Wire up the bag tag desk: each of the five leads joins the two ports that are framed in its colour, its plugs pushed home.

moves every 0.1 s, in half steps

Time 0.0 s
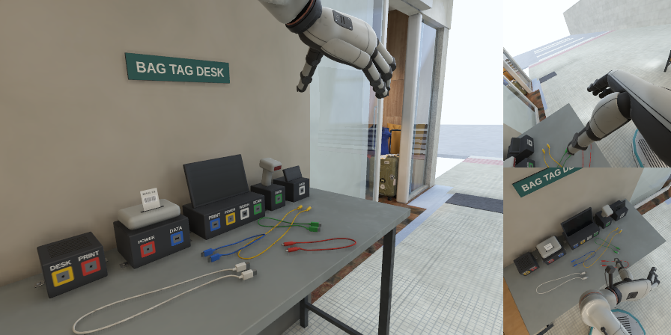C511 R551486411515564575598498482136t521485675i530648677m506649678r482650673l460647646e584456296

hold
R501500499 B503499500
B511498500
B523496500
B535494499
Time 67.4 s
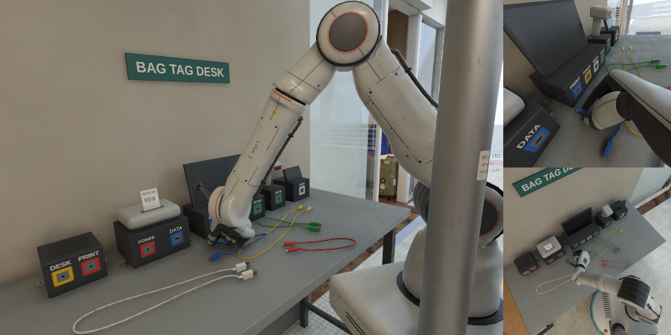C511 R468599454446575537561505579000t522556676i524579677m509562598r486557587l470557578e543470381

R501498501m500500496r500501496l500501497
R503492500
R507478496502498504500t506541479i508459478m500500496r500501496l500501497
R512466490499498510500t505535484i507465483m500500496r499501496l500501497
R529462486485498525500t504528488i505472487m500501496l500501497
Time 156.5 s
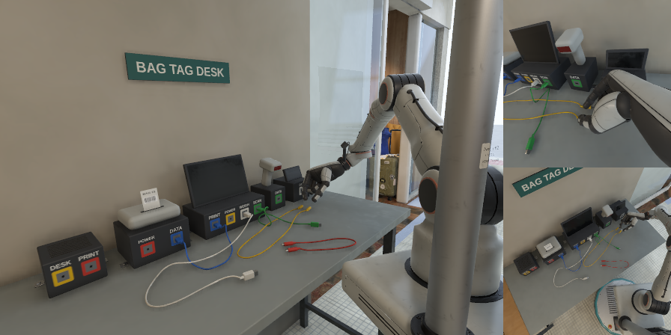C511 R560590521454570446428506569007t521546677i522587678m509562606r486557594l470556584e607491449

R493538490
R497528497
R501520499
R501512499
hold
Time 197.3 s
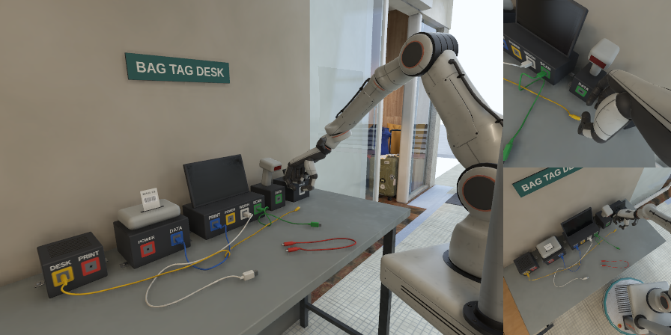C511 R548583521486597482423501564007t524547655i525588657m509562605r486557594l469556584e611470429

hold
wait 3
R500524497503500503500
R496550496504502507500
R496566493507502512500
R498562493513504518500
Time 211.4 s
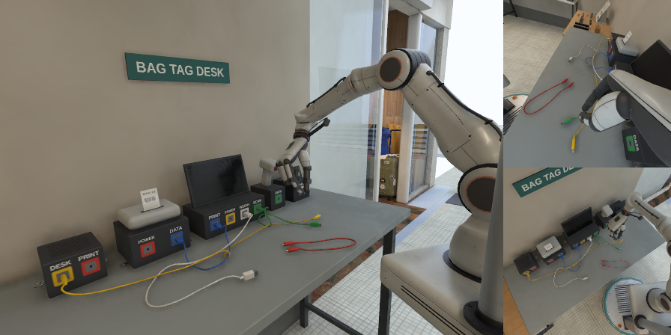C511 R545570486524593471411510455000t522553676i523577677m509562603r486557592l470556583e599478436

R489504495494474497500t502517494i503483493m500500495r500500496l501501496
R490504493494474497500t499498501i499505501m500500502r500500502l500500502
R490504493494474497500t499496502m500500503r500500503l500500503
R490504493494474497500t499495502l500500503
R490504493494474497500m500500502r500500501l500500501
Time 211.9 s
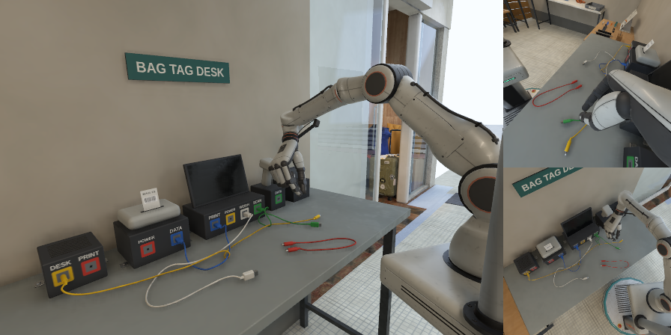C511 R543571485533591475426509434000t521554676i523579678m509562604r486557593l470556584e592486441

R491502492496474499500
R491502492496474499500
R491504492496474496500
R490506493496474496500
R491506492496476496500
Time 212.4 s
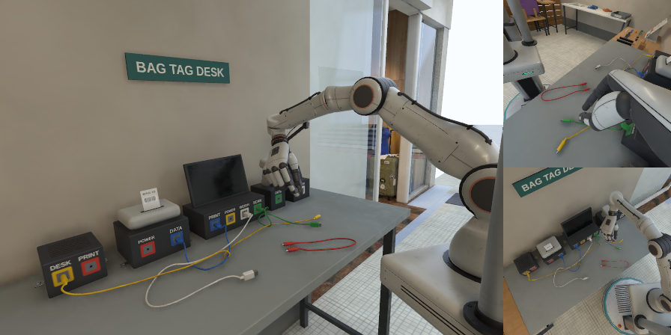C511 R540572484541589481447507416000t521552677i523580678m509562605r486557594l469556585e584494443

R494512492494478497500
R497518492496480499500t501500500
R500518494499488499500
R504514496
R507512498
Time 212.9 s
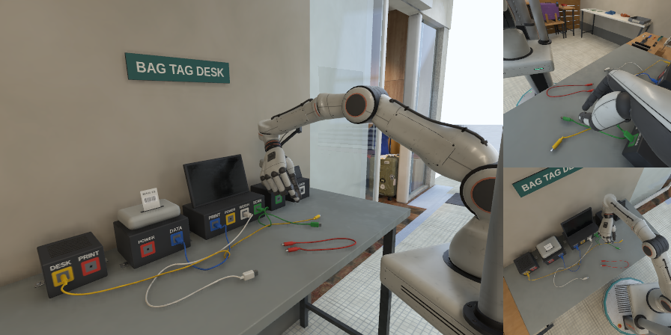C511 R539575483545588485459505409000t522552677i523580678m509562605r486557594l469556585e580498443

R504508498
R501504499
R501502499
R503502500
hold
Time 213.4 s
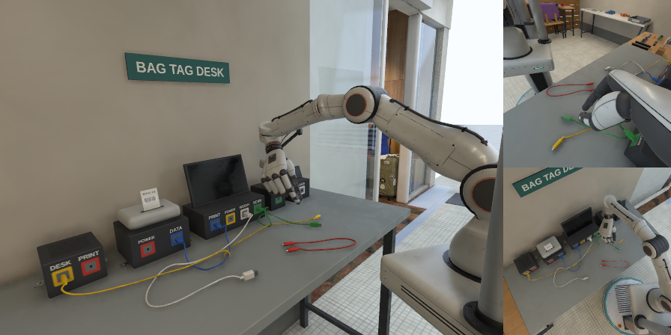C511 R539577482545588485459505409000t522552677i523580678m509562605r486557594l469556585e580498444

hold
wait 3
R503498497
hold
hold
hold
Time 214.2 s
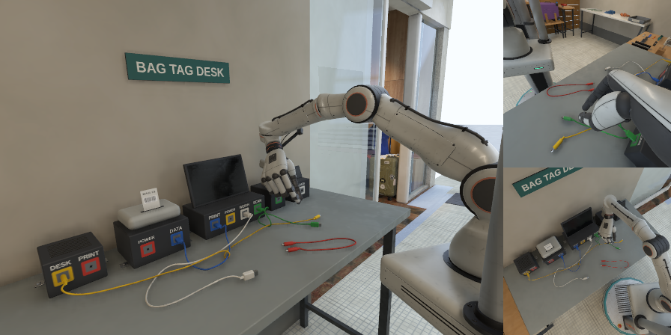C511 R540577482545588485459505409000t522552677i523580678m509562605r486557594l469556585e580498443

R515514495t499494500i499507500
R528530491501498499500t500492500i499509500
R543550483506500497500
R550562479510500498500t500497500
R542560482511500500500
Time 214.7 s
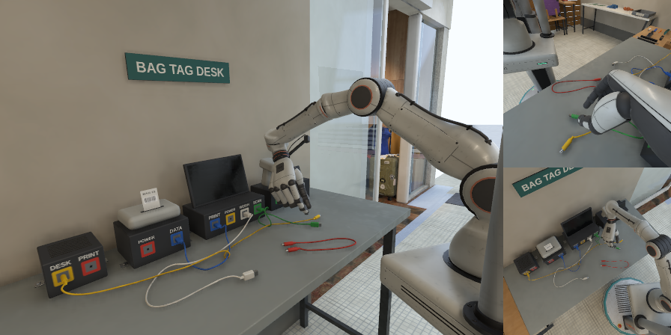C511 R548587479547587488459509409009t521545677i522588678m509562606r486557594l469556585e583493441

R525550488510498498500
R510536495
R501526499
R500516500501500501500
R501512499
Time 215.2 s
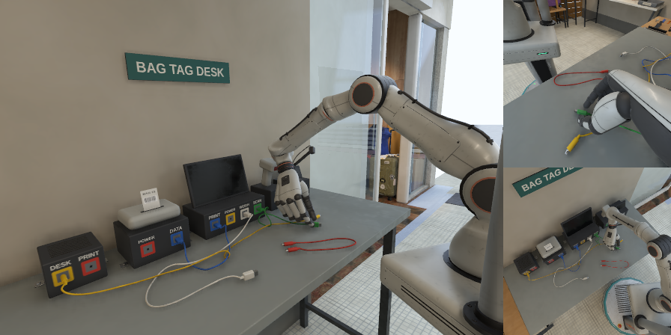C511 R551596478548587492460513409009t521545677i522588678m509562606r486557594l469556585e583492441

hold
hold
hold
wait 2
R501502499
R501506499
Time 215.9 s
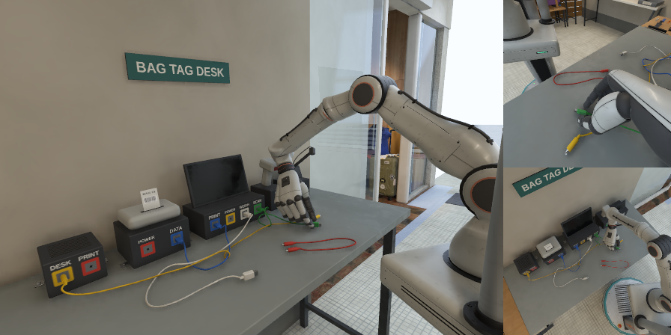C511 R551597478548588492460514409009t521545677i522588678m509562606r486557594l469556585e584492441

R501508499
R501500499
hold
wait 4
Rt500504500i500499501
R500502500t500506500i500497501
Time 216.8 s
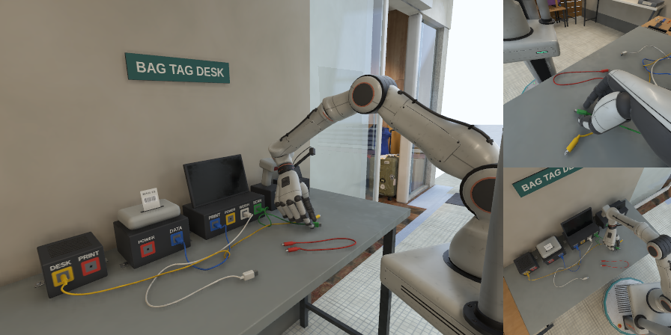C511 R551597478548588492460513409008t521545677i522588678m509562606r486557594l469556585e583492441

R500504500t500506500i501496500
Rt500505500i501493500
R503504500t500505500i500494500
Rt500505500i500495500
Rt500505500i500493500
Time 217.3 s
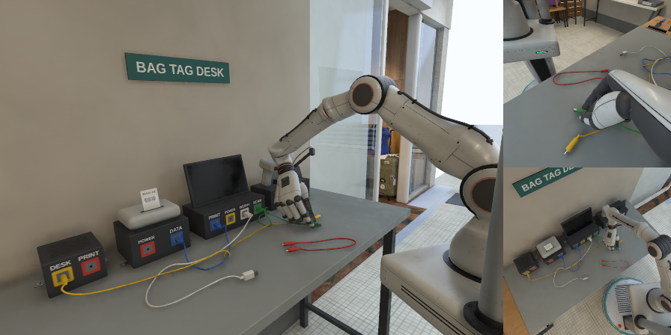C511 R551597478548588492460513409000t521553677i523581679m509562606r486557594l469556585e583492441

Rt502516494i503482493m500500498r500500498l501500498
Rt504533485i506465483m500499495r500500496l501500496
Rt507547475i510454472r500500496
Rt505540481i507460479m500500495r500500496l501501496
Rt504532486i506466484m500500495r500500496l501501496
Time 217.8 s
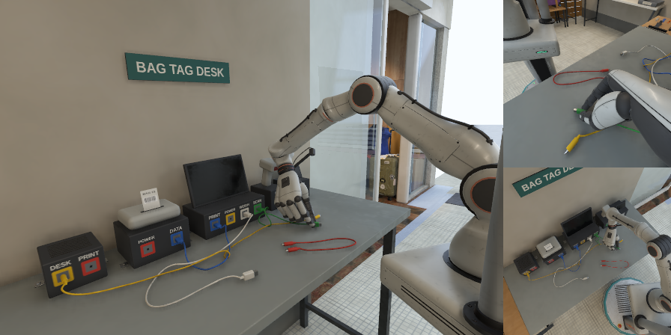C511 R551598478548588492460513409000t521556676i523578678m509561599r486557588l470556580e583492441

Rt503525490i504473488r499500496
Rt503522491i504476489m500500496r499501496l500501497
Ri501476490m500500496r500501496l500501497
Rt507518494i495480491m500500496r500501496l500501497
Rt511519493m500500496r500501496l500501497
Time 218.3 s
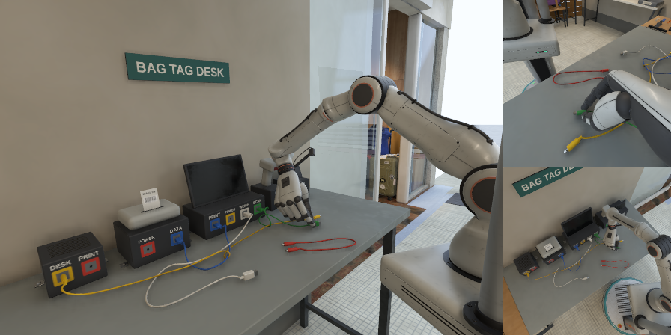C511 R551598478548588492460513409000t516556675i526578678m509561593r486558583l470558575e583492441

Ri501479491m500501497l500501497
Rt505510497i500489496m500500499r500501500l500500499
Rt499501500i501500500m500500502r500499502l500499502
Rt499500500i501501500
Rt500499500i501501500
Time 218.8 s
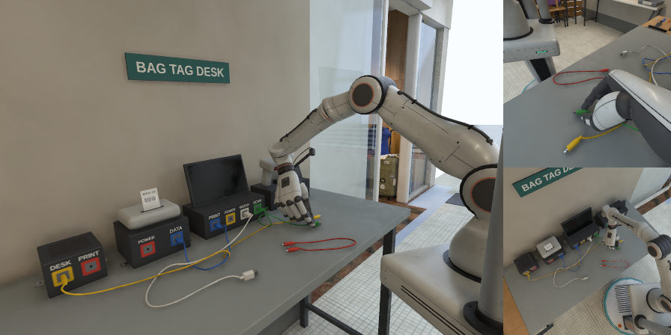C511 R551598478548588492460514409000t515554676i525580679m509562593r486557583l469558575e583492441

Ri500502500
Rt500498500i500502500
Rt503493500i499507500m500500503r500499503l501500502
Rt504493500i498507499l500500504
Rt504495501i497508500m500500509r499501506l500499505
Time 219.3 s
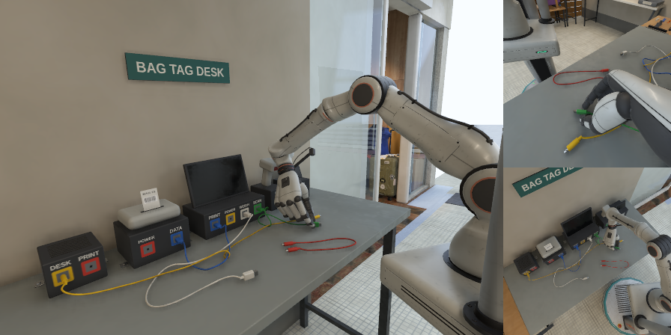C511 R551598478548588492460514409004t518548676i525585678m509562595r486556585l469558577e583492441

Rt503498501i497506500r500501505l500500504
Ri497504501m500500507r500501505
Ri497503500r500500503l501500502
Ri497503501m500501503r500500503l500500502
Rr500500503
Ri498502501l500499502
